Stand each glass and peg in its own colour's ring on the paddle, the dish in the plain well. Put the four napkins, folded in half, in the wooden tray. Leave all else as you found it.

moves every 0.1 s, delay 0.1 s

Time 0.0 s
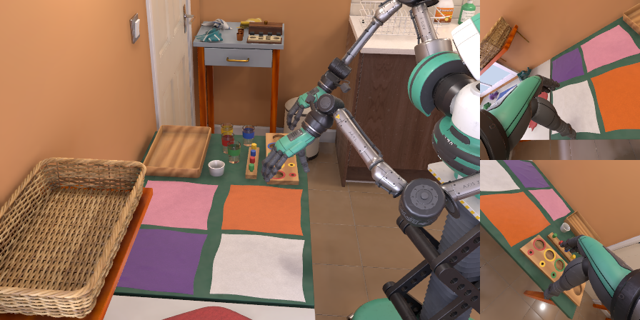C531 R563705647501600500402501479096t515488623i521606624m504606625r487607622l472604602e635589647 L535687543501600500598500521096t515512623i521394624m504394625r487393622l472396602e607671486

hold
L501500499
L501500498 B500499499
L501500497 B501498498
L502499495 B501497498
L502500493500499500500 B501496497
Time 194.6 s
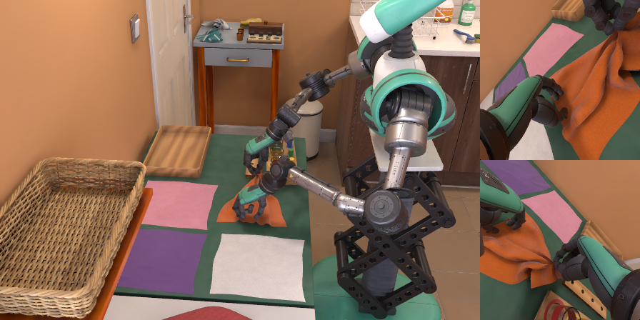C531 R518731612501600500401501490000t517547621i524556625m503550622r490543556l478542551e573688694 L513747571505600498596495471028t516469622i523422625m506428624r490460564l479461558e595693505

L501502499m500498500
Li501503500
hold
hold
hold
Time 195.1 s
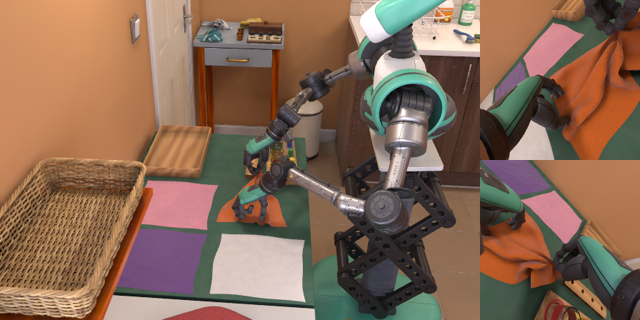C531 R518731611501600500401501489000t517547621i524556625m503550622r490543556l478542551e573688694 L513747571505600498596495471046t515484625i524422626m507423625r490460566l479461559e595692505

hold
L502502500500500501500
L502503500501500502500i499503499
L502503500501500502500
Li499504499
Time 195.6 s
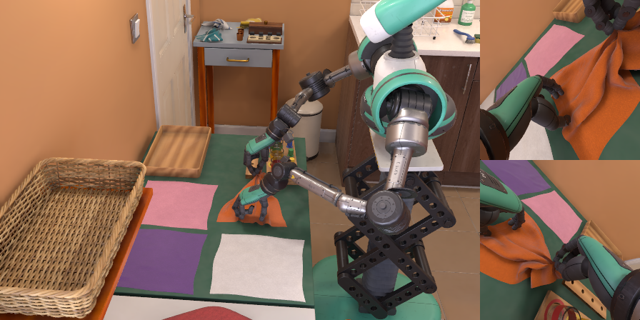C531 R518731611501600500401501489000t517547621i524556625m503550622r490543556l478542551e573688694 L514747571502600500596498472046t515484625i524422625m506423625r490460566l479461559e596692504

L501501500500500501500
L501502500i500500501
Li500498501
hold
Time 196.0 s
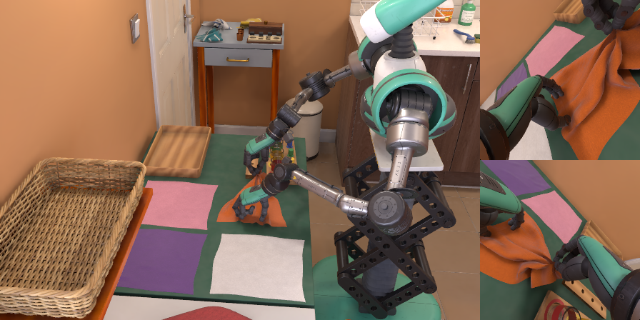C531 R518731611501600500401501489000t517547621i524556625m503550622r490543556l478542551e573688694 L514747571501600500596499472045t515484625i523425625m506422625r490460566l479461559e597692504

Li501497500
hold
Li501496500m500501501
Lt500500499
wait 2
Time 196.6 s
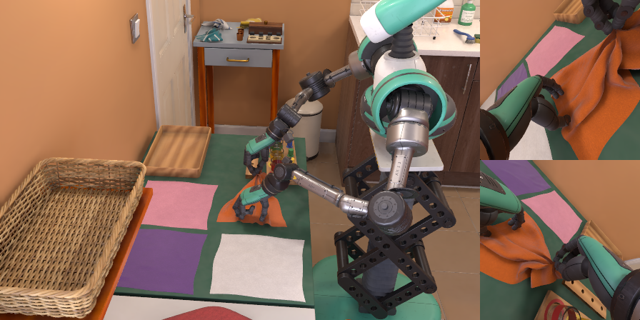C531 R518731611501600500401501489000t517547621i524556625m503550622r490543556l478542551e573688694 L514747571501600500596499472046t515483624i524422625m506423625r490460566l479461559e597692504

Li500501500
L501503500
L501503500500500501500t500500501
hold
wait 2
